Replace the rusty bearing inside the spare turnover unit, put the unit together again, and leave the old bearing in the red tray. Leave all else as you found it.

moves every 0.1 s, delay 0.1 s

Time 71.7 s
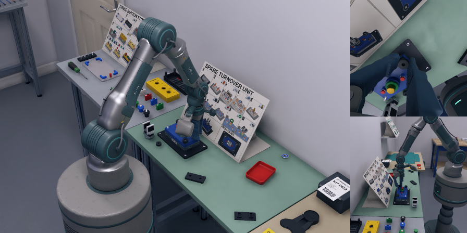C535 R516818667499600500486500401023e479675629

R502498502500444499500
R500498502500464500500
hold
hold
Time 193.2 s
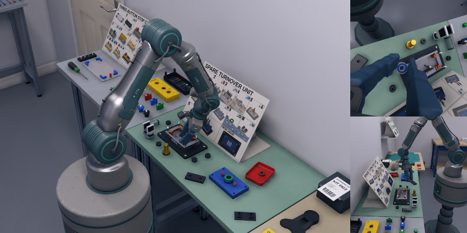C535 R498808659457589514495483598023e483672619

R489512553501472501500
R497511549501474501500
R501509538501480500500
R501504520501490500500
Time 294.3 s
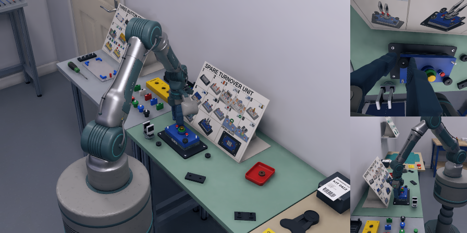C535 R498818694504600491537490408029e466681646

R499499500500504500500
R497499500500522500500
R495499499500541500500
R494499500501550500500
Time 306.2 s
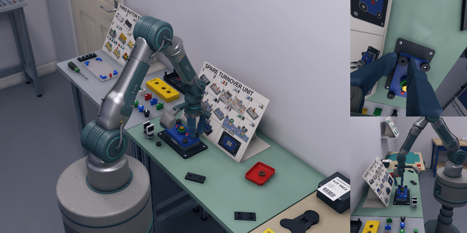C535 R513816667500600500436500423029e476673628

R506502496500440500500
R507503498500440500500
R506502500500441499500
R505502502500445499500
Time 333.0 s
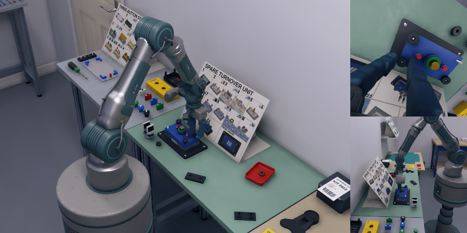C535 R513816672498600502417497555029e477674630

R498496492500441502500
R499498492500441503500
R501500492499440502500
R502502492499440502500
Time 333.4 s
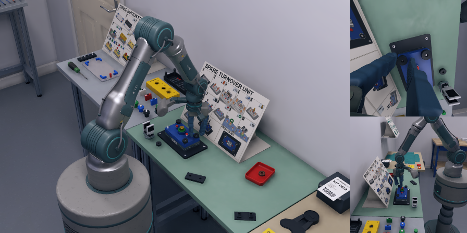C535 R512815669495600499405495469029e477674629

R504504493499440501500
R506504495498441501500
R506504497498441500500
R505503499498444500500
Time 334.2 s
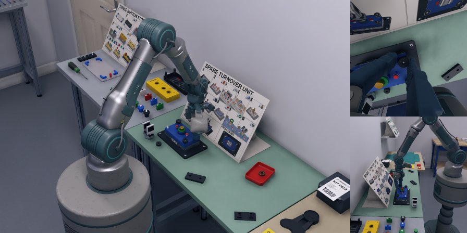C535 R516818667501600490507490401029e478677632

hold
hold
R500499500500500500471
R499499500500504500500
R497499501500522500500
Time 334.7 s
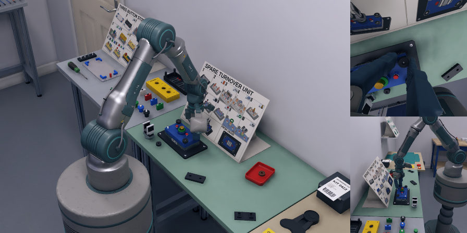C535 R516818667501600490506490401026e478677632

R495499501500541500500
R494499501501550500500
R495499502501552500500
R495499502500552500500
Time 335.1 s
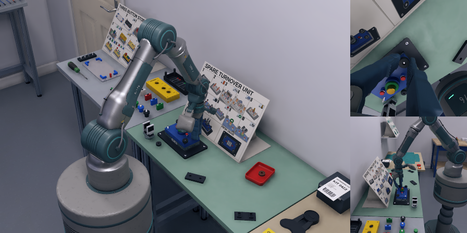C535 R514818668495600492449490415022e479677632

R496499503500551500500
R496499503500551500500
R497499503500551499500
R498499503500548499500
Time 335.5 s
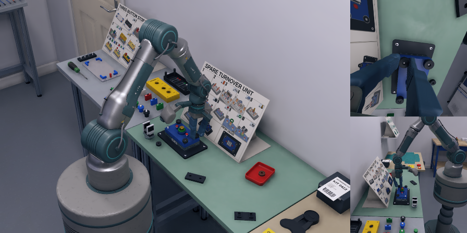C535 R513818669491600497404490475022e480677631

R498499503500543500500
R499499502500536500500
R499499501500529500500
R498499500500518500500
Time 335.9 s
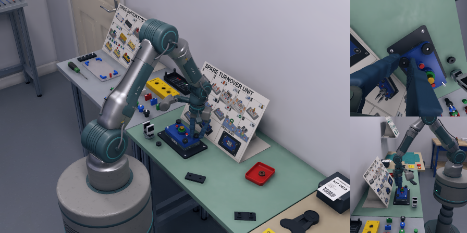C535 R513818671491600503406491532022e480676630

hold
hold
hold
R497499499500502500510
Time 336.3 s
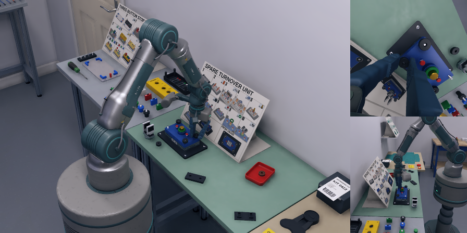C535 R513818671492600504409491541022e480676630

R497499498500501500507
hold
hold
R499491500500501500500
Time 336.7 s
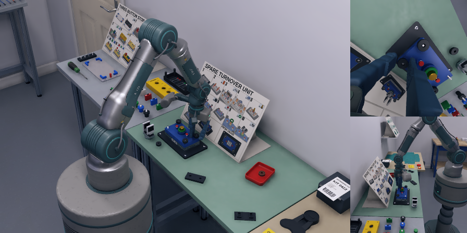C535 R513818671492600504410491542029e480676630

R495479501500502500500
R483472502500506499500
R466475503499511498500
R454486505498515497500
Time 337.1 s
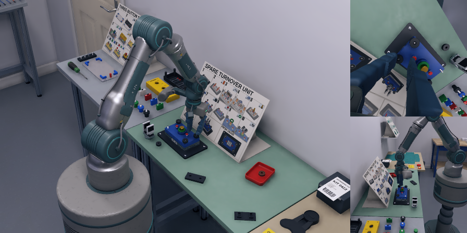C535 R506809672493600504414492551029e472669626

R448501506498517497500
R447515506498518498500
R450527505498518498500
R455532504498517498500
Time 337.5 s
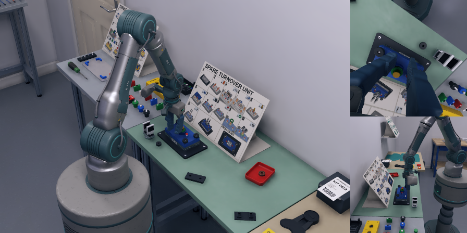C535 R484814675499600501430498571029e461668632

R459532503499516499500
R471523502500512500500
R486510500500505500500
hold
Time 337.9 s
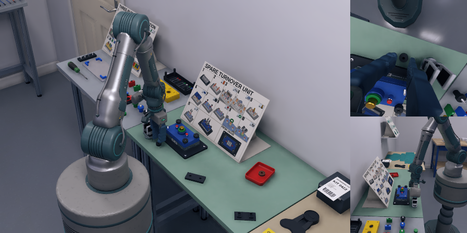C535 R471825677500600500443500582029e456673641

hold
hold
hold
hold
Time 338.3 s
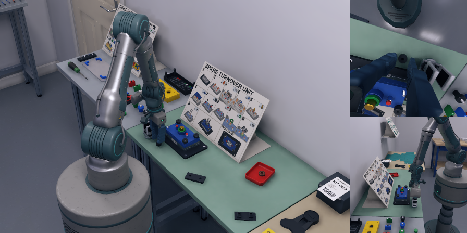C535 R471825677500600500443500582029e456673641

R501499498
hold
hold
R500499499
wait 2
R500503499
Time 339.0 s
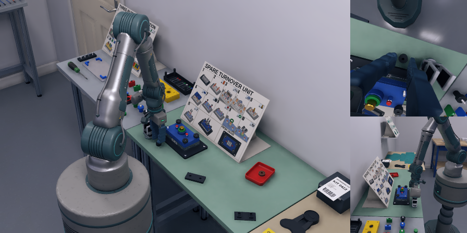C535 R472825676500600500443500582029e457673641

R500508499
R500512499
R501512499
R501509498
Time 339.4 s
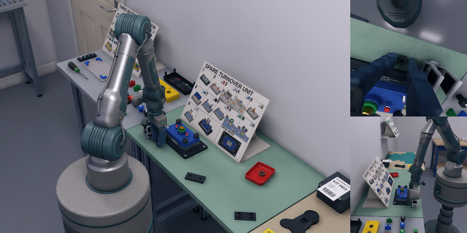C535 R472830676500600500443500582029e458677644

R501505498
R500502498
hold
hold
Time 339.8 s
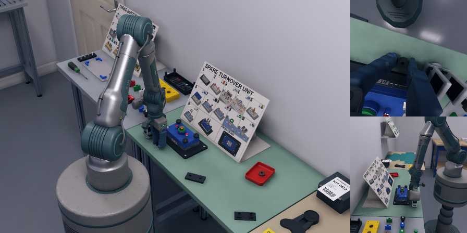C535 R472831676500600500443500582029e459678645

hold
R500499499500501500471
hold
R500499498500500500500
hold
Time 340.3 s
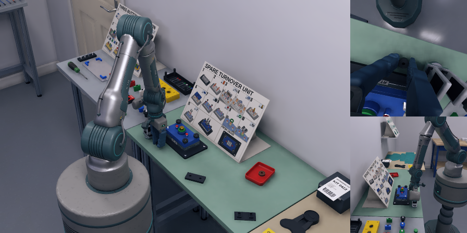C535 R472831676500600500443500582023e459678646

hold
hold
R500493499500491500500
R501483499500476500500
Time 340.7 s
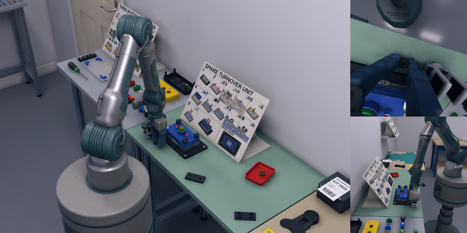C535 R472831676500600500439500579022e459677645

R502477499500462500500
R503479500500454501500
R503483501500450501500
R504484502500449500500
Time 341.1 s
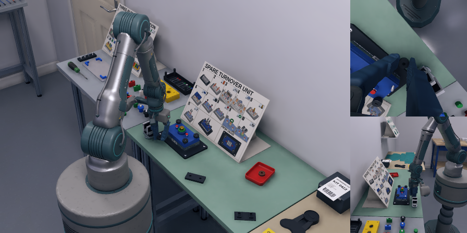C535 R473822676500600500403500526022e457672639

R504485502500449500500
R505486502499449500500
R507487504500449500500
R508489505500449500500
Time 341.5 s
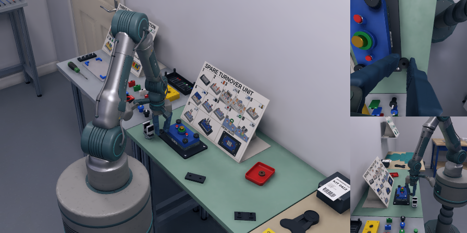C535 R475817678500600500412500452022e456669635

R509491506500449500500
R510492507500448500500
R510494507500448500500
R511496507500449499500
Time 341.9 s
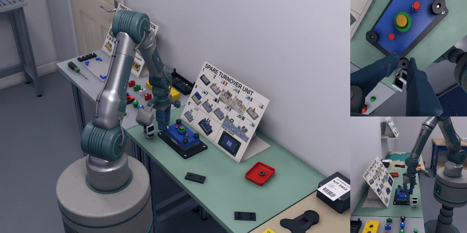C535 R480814681499600500471500404022e458669635

R511497507500449499500
R512498507500449500500
R512500507501449500500
R511501508501449500500
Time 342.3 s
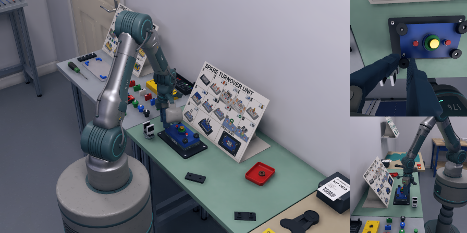C535 R485813685499600500546500411022e460671636

R508501506501460499500
R504500502501481499500
hold
R499498498500500500500
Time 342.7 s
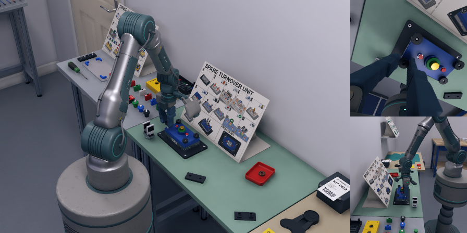C535 R487814687500600500575500433022e461672637

hold
R500499499
R500501500
R500503499
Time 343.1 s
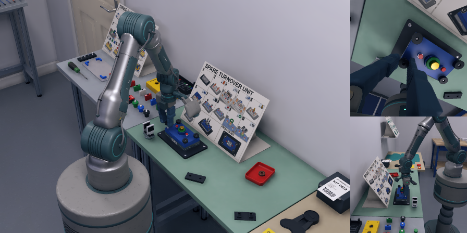C535 R487814687500600500575500433022e461672638

R500506499
R500508499
R500507499
hold
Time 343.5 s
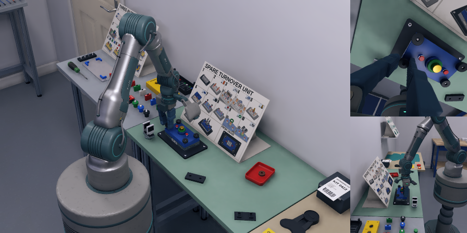C535 R487817687500600500575500433022e462674640

hold
R498500497501524500500
R495500496501549500500
R494500496500560500500
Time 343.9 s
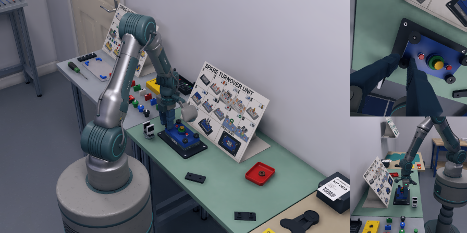C535 R486817686501600501547500412022e462674639

R494500497500560500500
R494500499500560501500
R494500500500560501500
R494500501500560501500
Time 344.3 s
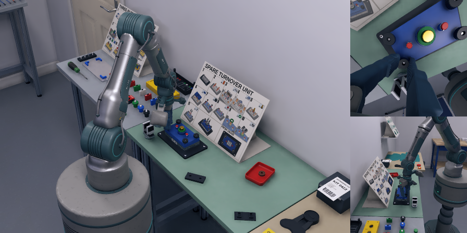C535 R484817686501600500460500408022e460673639

R495500502500560501500
R496500504501560500500
R497500504501560500500
R499500505501560500500
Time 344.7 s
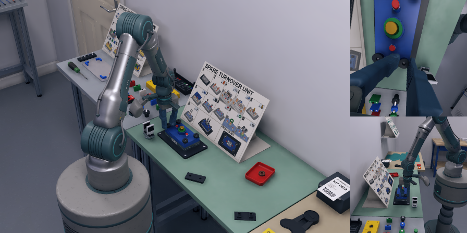C535 R482817688500600499404500473022e459674641

R500500505501560500500
R501500505501560499500
R502500504501561499500
R504500503501561499500
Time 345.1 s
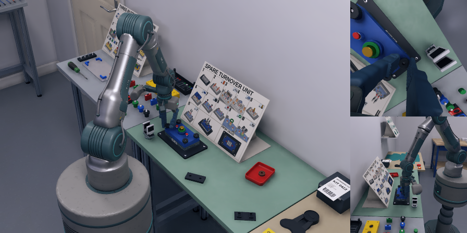C535 R482818690500600500419500559022e460675641

R505500502500560499500
R505500501500560499500
R506500500500560499500
R506500499500560499500
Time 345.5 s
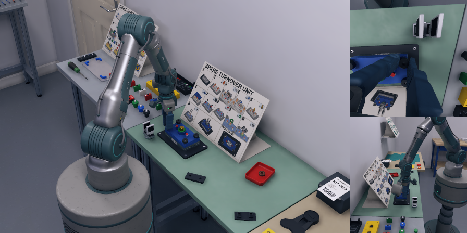C535 R484818691499600500495500600022e461675642

R506500497500560499500
R505500496499560499500
R505500495499560499500
R504500494499560499500
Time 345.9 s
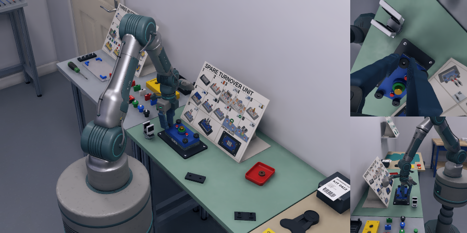C535 R487818691500600501575500566022e462675641

R503500494499556499500
R501500495499536500500
hold
hold
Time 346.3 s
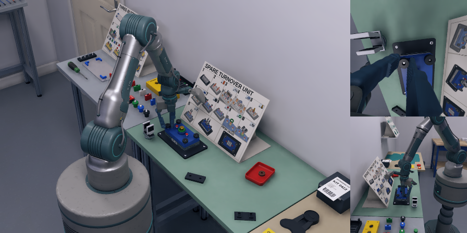C535 R487818689500600500598500518022e462675641

hold
R501500499500500500510
R502500499500496500507
R501498502500476500500
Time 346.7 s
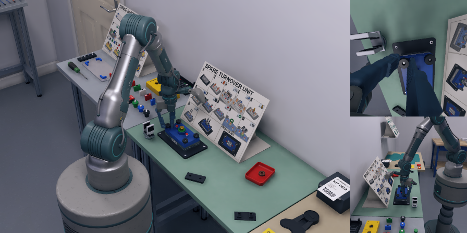C535 R488818689500600500598500521032e463675641

R499496504500453500500
R496495505500442500500
R494495504500440500500
R493495502501440501500
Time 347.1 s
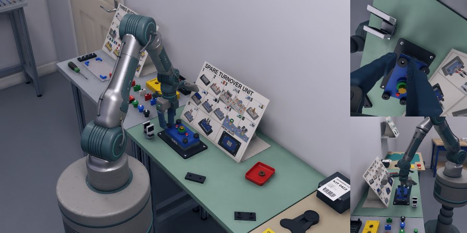C535 R486817692500600500555500584029e461675641

R493496501501441501500
R493497500500441501500
R492498500500440500500
R492498497500440501500
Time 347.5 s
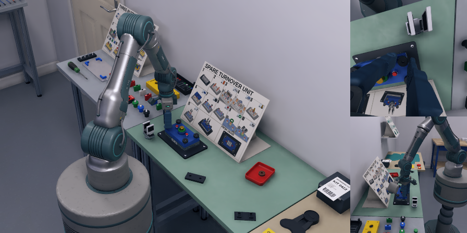C535 R483816692501600500469500595029e459674641

R493499494500441501500
R495499493500441501500
R496499492500440501500
R497498491500440501500
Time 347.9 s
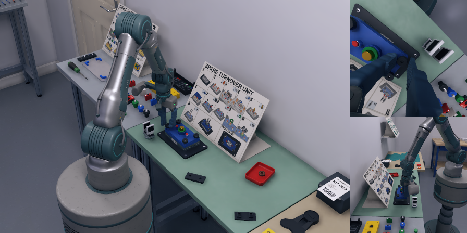C535 R481816690500600500406500535029e458673640

R499498490500441501500
R501499490500441500500
R503499491500440500500
R505499493500440500500
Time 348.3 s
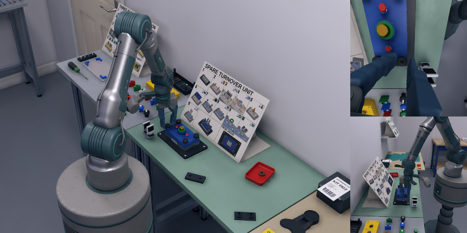C535 R481816687500600501414501449029e458672638

R507499494499441500500
R507502496499441500500
R507504497500440500500
R507504499500440500500
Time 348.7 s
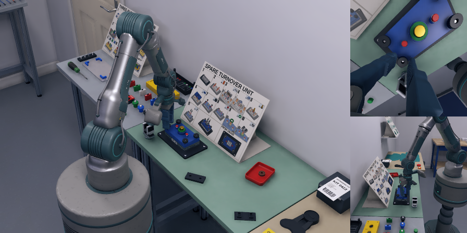C535 R484817685500600500486500401029e461673638

R506502500500445500500
R504501501500465500500
hold
hold
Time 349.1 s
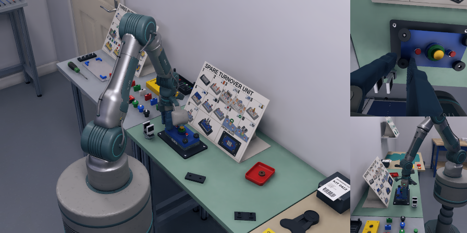C535 R486818686499600500539500408029e462674639

hold
hold
R499499499500500500471
R499499499500504500500
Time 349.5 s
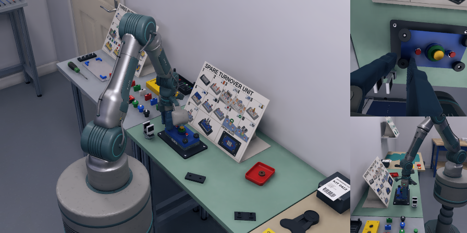C535 R486818686500600500539500408029e462674639

R497499499500525499500
R495498499500547499500
R494498499500558500500
R494498500501560500500
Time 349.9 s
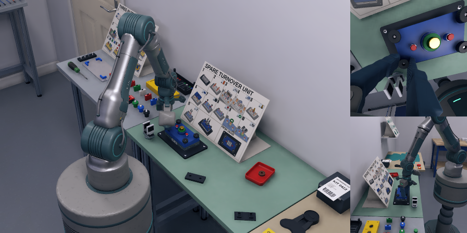C535 R484818686501600499482499402022e461674640

R494498501501560500500
R495498503501560500500
R496498504502560500500
R497498504502559500500
